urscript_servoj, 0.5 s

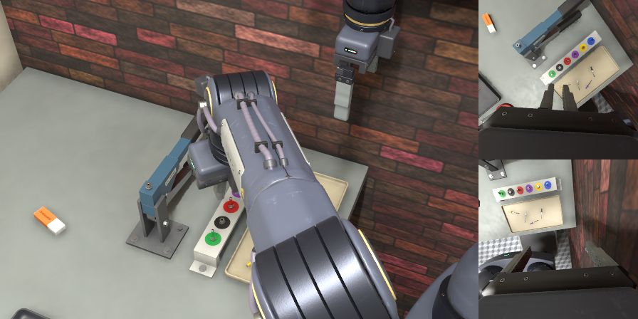R joints -3 -4 3 98 -20 88 8, 349 -278 1032, 0 0 -100, 0 -100 0, 110. L joints -33 35 11 85 -24 62 11, 460 -73 957, 20 -17 -97, -65 -76 0, 17. Torso joints 399. Camera 151 464 1688, 32 -60 -74, -89 -46 -2
servoj([-0.0586, -0.0642, 0.0549, 1.7123, -0.3434, 1.5373, 0.1325]) # right
rq_move(0) # right
servoj([-0.5686, 0.6047, 0.1948, 1.4785, -0.4273, 1.0737, 0.1906]) # left
rq_move(217) # left
set_torso([0.399])

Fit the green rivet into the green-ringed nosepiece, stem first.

halt
